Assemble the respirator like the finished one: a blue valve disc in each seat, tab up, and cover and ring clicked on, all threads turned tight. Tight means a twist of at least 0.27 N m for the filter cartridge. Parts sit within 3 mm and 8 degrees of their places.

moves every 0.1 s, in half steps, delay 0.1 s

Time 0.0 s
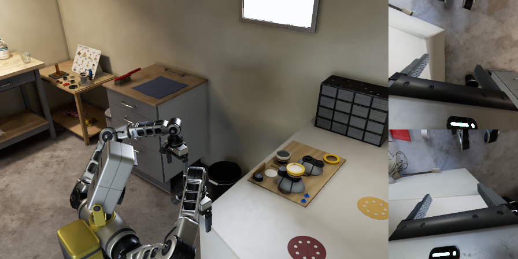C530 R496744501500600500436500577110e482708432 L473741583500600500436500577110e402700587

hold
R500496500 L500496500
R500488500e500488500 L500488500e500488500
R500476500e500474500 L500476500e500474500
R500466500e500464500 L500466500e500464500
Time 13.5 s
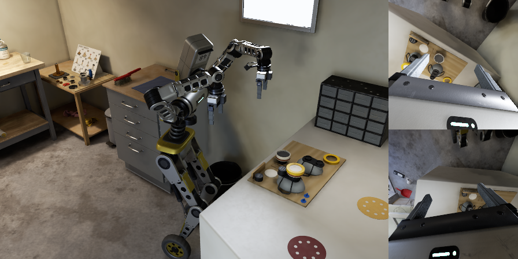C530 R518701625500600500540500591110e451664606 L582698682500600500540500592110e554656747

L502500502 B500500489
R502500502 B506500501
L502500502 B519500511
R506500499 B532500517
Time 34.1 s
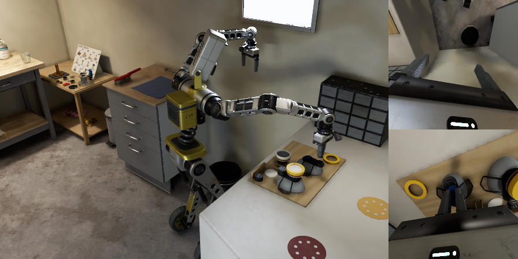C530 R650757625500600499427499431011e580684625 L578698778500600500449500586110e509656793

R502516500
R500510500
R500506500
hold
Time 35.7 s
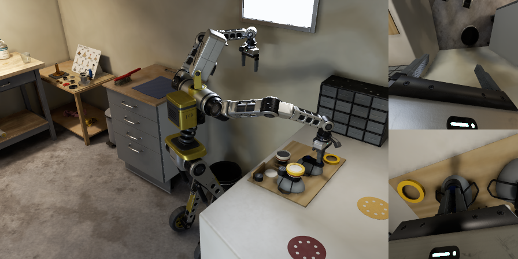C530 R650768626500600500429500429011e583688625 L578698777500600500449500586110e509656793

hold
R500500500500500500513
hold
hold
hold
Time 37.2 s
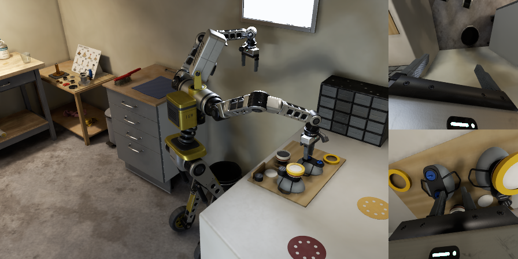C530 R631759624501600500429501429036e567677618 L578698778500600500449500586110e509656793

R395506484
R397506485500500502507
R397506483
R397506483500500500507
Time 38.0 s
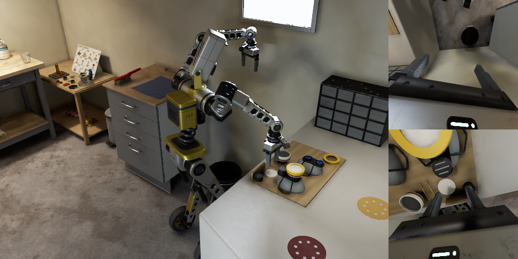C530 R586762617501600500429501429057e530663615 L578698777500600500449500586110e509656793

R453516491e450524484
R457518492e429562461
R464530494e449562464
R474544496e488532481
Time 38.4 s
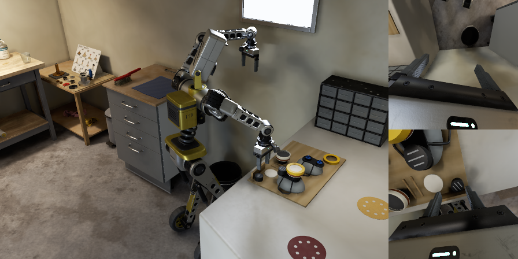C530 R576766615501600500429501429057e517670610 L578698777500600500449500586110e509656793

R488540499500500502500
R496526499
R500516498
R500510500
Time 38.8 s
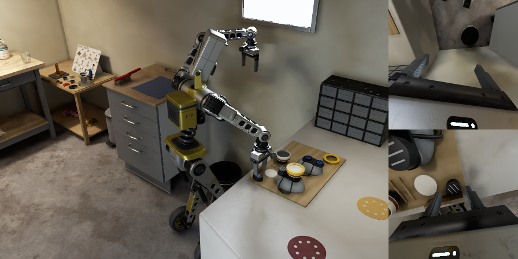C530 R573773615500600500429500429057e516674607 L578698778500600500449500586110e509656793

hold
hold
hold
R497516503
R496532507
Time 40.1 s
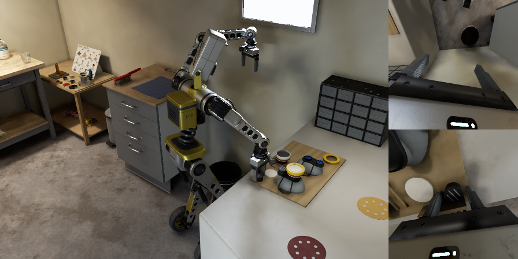C530 R573783616500600500429500429057e523677605 L578698777500600500449500586110e509656793

hold
hold
hold
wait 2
R500482500500500500490
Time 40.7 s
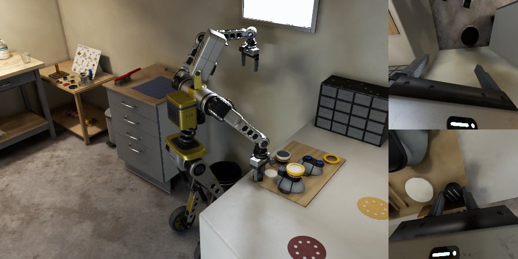C530 R573783616500600500429500429042e523677605 L578698777500600500449500586110e509656793

R500462500500498500500
R504440501500490500500e460488513
R512428501500480500500
R534422504502474500500
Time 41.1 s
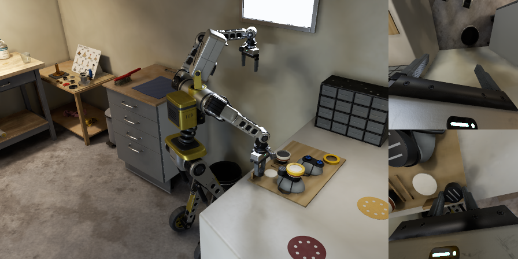C530 R574773616500600500433500426041e518675607 L578698778500600500449500586110e509656793

R556426507502472500500
R577444512500470500500
R594462511500468500500
R602472513500468500500
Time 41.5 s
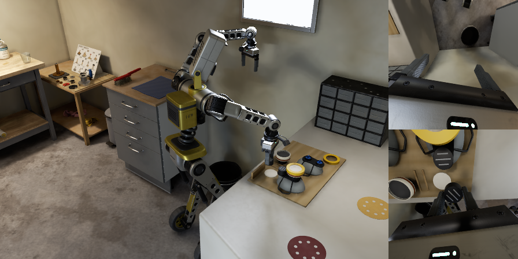C530 R584759617500600500449500414041e520674607 L578698777500600500449500586110e509656793

R602476513500468500500
R599478515500468500500e587540487
R600478513500468498500
R602478513498466498500
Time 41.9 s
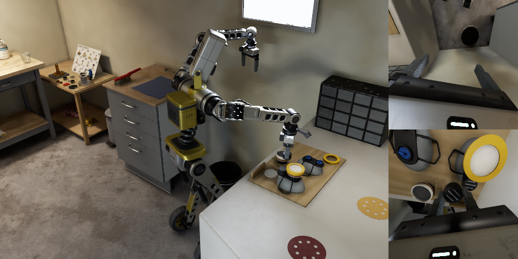C530 R609753621499600500475500403041e539681603 L578698777500600500449500586110e509656793

R598478512498466500500
R584482511500474500500
R568484509500480498500e564564508
R559484510498480498500e565586513
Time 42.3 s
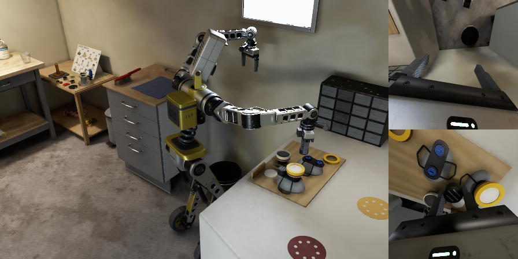C530 R629748623499600500497500400041e558692604 L578698778500600500449500586110e509656793

R551492503500484498500e564612517
R543502502500488500500e561614530 Le500500500
R540500505500490500500e558582542
R541498509498488498500e555552546
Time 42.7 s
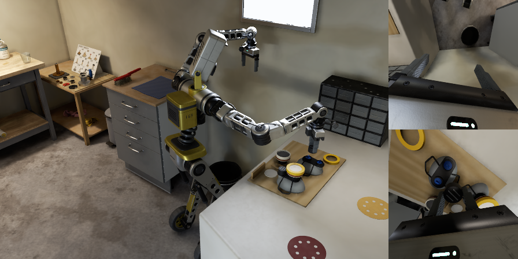C530 R640747624500600501508501400041e571714608 L578697777500600500449500586110e509656793

R539502509498488500500e539522538
R537508507498486500500
R534530506498480498500
R526550504498478498500
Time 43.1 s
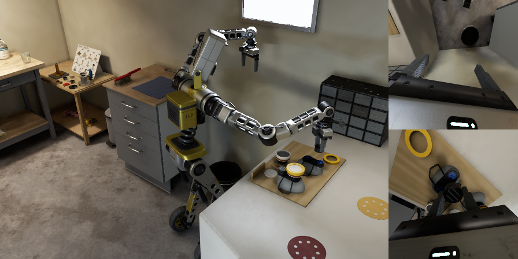C530 R648749626500600500519500402041e581721618 L578698777500600500449500586110e509656793

R515548499500484500500
R504534499500490500500
R500522500
R500514500500498498500
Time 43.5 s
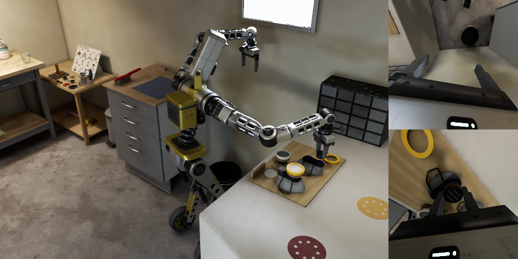C530 R651758626500600500530500405041e582724619 L578698777500600500449500586110e509656793

R500510500
R500506500
hold
hold
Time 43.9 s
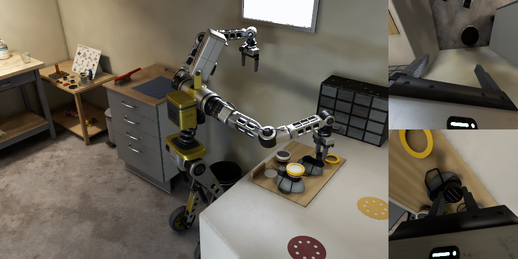C530 R651760626500600500530500405041e581724618 L578698777500600500449500586110e509656793

hold
R500510500
R500520500500498500500
R498524498
R500522500
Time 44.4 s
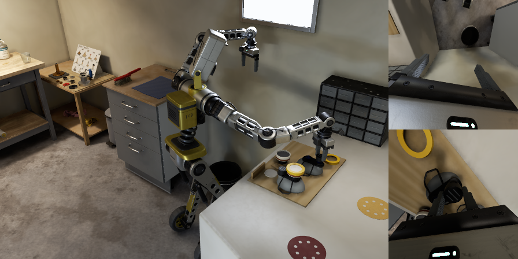C530 R651763626500600500531500405041e581724618 L578698777500600500449500586110e509656793

R500518500
R500516500
R500514500
R500510500
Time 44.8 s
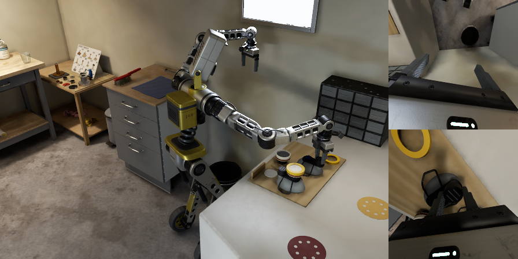C530 R650767626500600500531500405041e580725617 L578698777500600500449500586110e509656793

R500510500
R500512500
R500516500
R500522500
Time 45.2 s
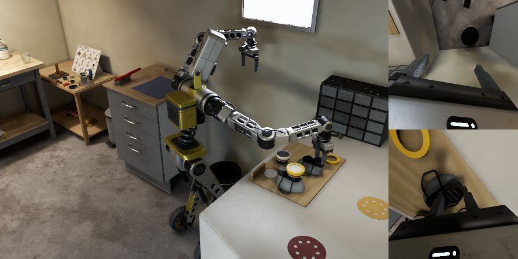C530 R651768626501600500531500405041e580725617 L578697778500600500449500586110e509656793

R500528500
R500530500
R500534500
R500536500
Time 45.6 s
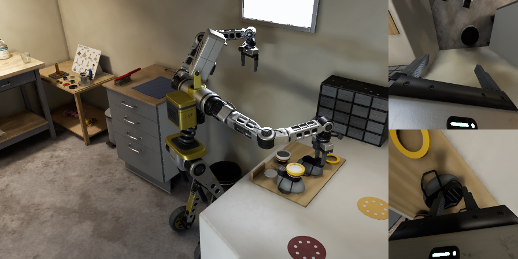C530 R651768626502600500531500405041e580725617 L577697778500600500449500586110e509656793

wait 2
R500526500
R500516500
R500508500
R500500500
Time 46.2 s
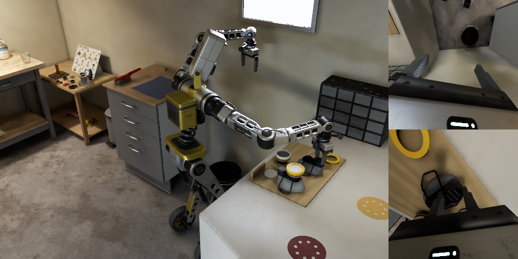C530 R651768626501600500531500405041e580725617 L578698778500600500449500586110e509656793

R500496500
R500492500
hold
hold
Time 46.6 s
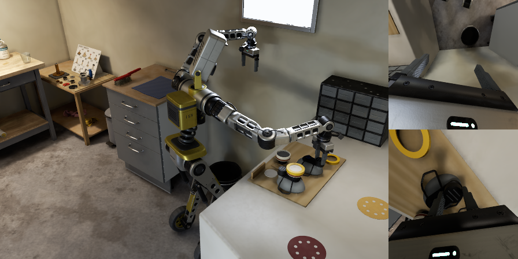C530 R651768626500600500531500405041e580725617 L578698777500600500449500586110e509656793

hold
R500502502
R500506502
R500506500
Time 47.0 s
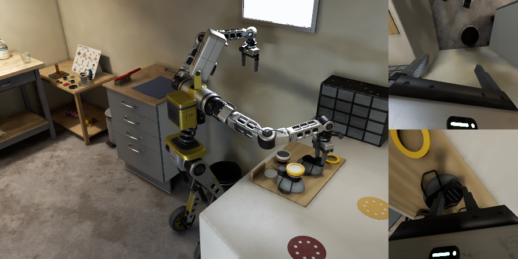C530 R651768626500600500531500405041e580725617 L578697777500600500449500586110e509656793

hold
hold
R500502500500500502513
R500500500
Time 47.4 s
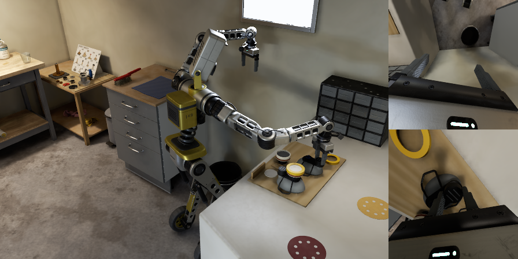C530 R651768626501600500531500405041e580725617 L578698777500600500449500586110e509656793

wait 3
R500500500
hold
hold
R498482500500494500500
R495464503500484500504
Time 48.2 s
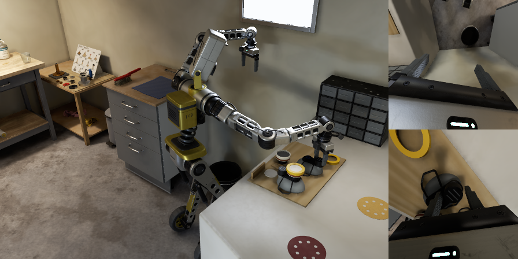C530 R651768626500600500531500405054e580726617 L578698777500600500449500586110e509656793

R476458515500470500500
R454462529500458500510
R433476540500452500500
R420492551500448500511
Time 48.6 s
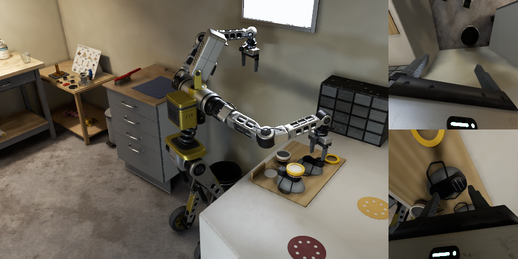C530 R645760629500600500551500414068e577721613 L578698777500600500449500586110e509656793

R413504558500444500500
R411510557502444500510
R411512557502446502500e456436486
R414512554502446502500e463462490
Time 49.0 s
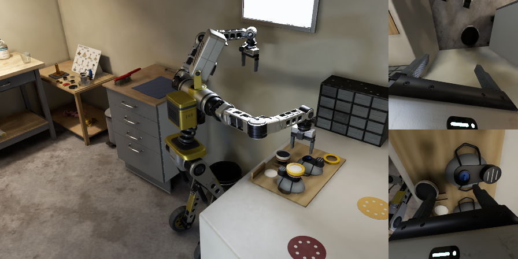C530 R627760641501600499581498442089e564702605 L578698777500600500449500586110e509656793

R430516545502448502500
R449520533502454502500
R471520520502466500500
R486518507502478500503
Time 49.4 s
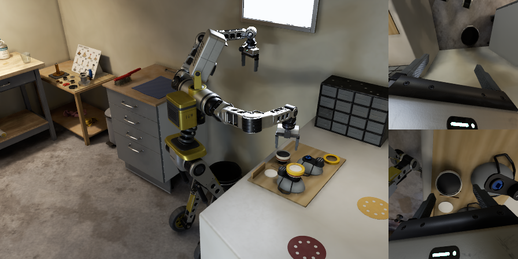C530 R612763651500600499597500477089e559696604 L578698778500600500449500586110e509656793

R496514501
R500510500500498500500
hold
hold
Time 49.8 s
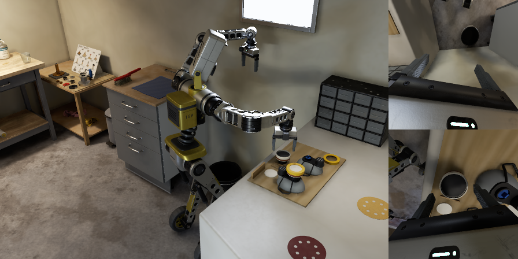C530 R610766652500600500599500487092e558696603 L578698777500600500449500586110e509656793

hold
R502520502
R503540503
R503544503
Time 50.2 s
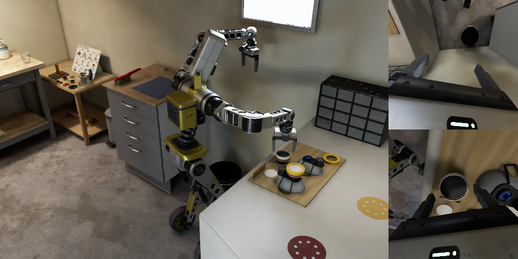C530 R610769652500600500599500487092e559697604 L578698777500600500449500586110e509656793

R502536500
R500526500
R500516500
hold
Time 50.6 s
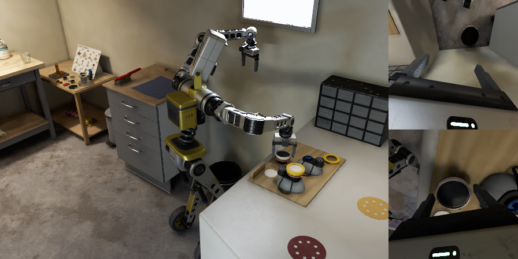C530 R610777652500600500599500486092e561699604 L578698777500600500449500586110e509656793

hold
R500500500500500500479
hold
hold
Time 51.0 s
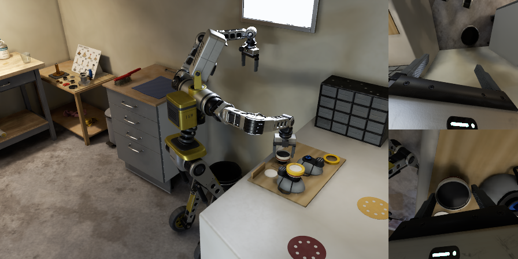C530 R610777652500600500599500486075e562699604 L578698777500600500449500586110e509656793

hold
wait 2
R500484500500490500490
R505466497500476500500
R521452488500454500500
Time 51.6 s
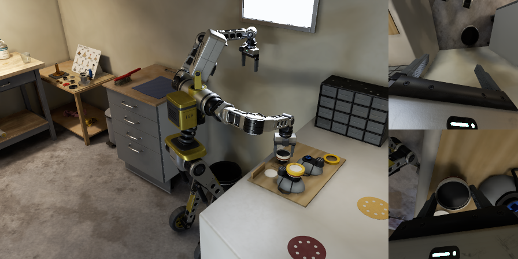C530 R611775652500600500600500492076e561699604 L578698777500600500449500586110e509656793

R539444480500434500500
R556442472500422500500
R565442466500416500500
R570442463500414500500
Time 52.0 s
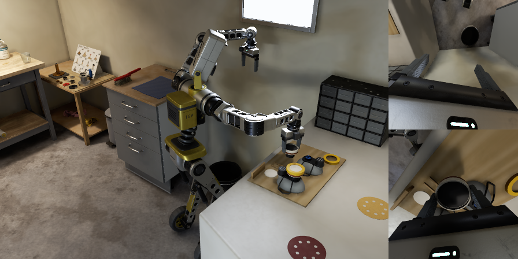C530 R620762647500600500591500542075e562700604 L578698777500600500449500586110e509656793

R572446463498412500500
R563458467498412500500
R551474473498414500500
R537492482498418500500
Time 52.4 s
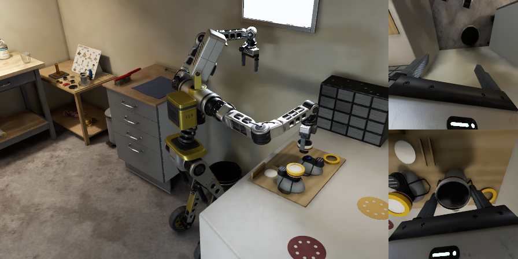C530 R635752640500600501546499589075e571713608 L578698777500600500449500586110e509656793

R523504489498424500500e516512512
R512512494498444498500e502498502
R504512499500466498500
R500510500500482500500
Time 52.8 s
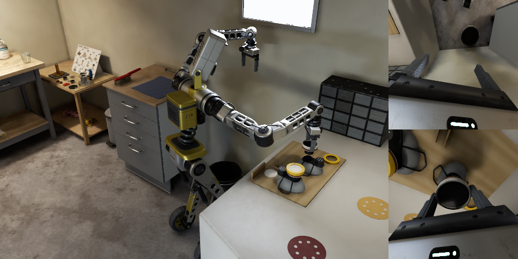C530 R639753637500600500498500600075e575718611 L578697777500600500449500586110e509656793

R500506500
hold
hold
R500500500
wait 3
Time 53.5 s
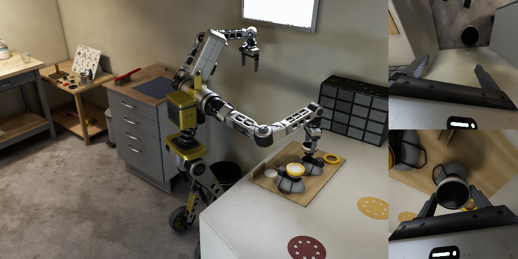C530 R639754637500600500493500600075e575718611 L578698777500600500449500586110e509656793

R498508500
R498516498
R498520498
R500518500
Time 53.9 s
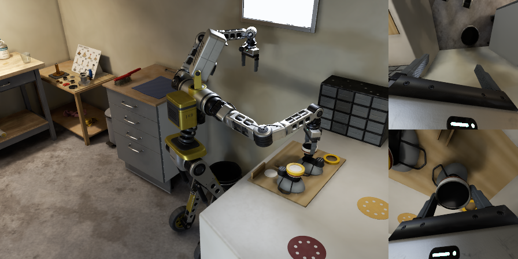C530 R639757637500600500493500600075e574718611 L578698777500600500449500586110e509656793

R500516502
R500514500
R500510500
R500508500
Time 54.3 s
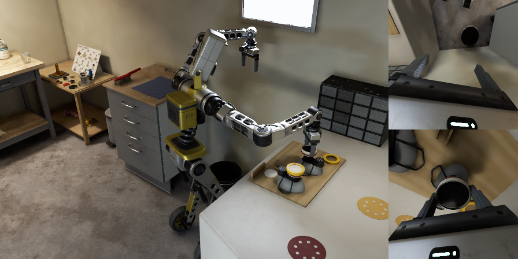C530 R639760637500600500493500600075e573717610 L578698777500600500449500586110e509656793

R500508500
R500508500
R500508500
R500510500
hold
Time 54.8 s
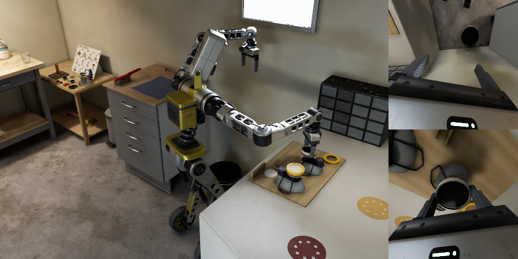C530 R639761637500600500493500600075e573717610 L578698778500600500449500586110e509656793

hold
R500514500500544500500
R500516500500590500500
R500520500500604500500
R500522500500606500500
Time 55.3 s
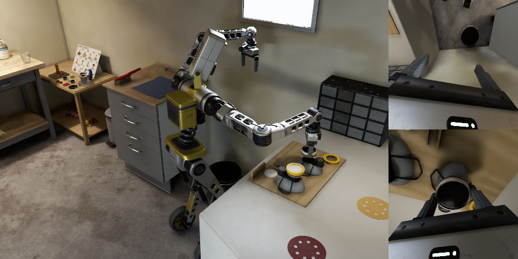C530 R639761637500600500526500597075e573717610 L578698778500600500449500586110e509656793

R500526500500606502500
R500528500500606502500
R500532500500606502500
R500534500500606502500
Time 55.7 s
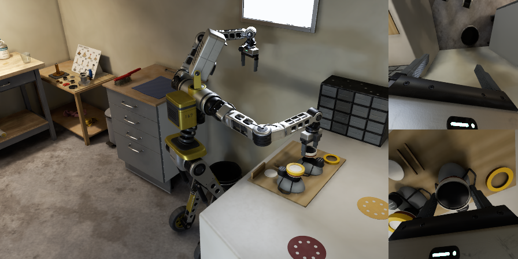C530 R639761637501600500587499549075e573717610 L577698778500600500449500586110e509656793

R500534500500606502500
R498534500500606502500
R498534500500606502500
R500534500502606502500
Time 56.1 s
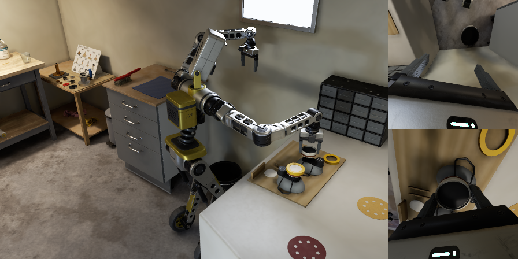C530 R639762637501600500596499471075e573717610 L577698778500600500449500586110e509656793

R498534500500606502500
R498534500500606502500
R498534500502606502500
R498534500501606504500
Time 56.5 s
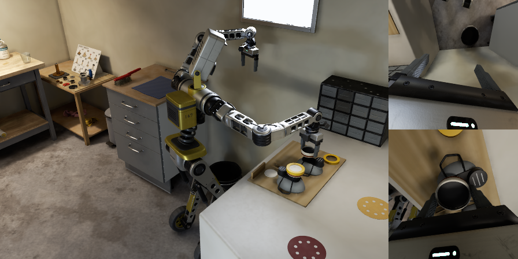C530 R639762637502600500545499411075e573717610 L577698778500600500449500586110e509656793

R498534500501606504500
R498534500501606504500
R498534502503606505500
R498534502503606503500
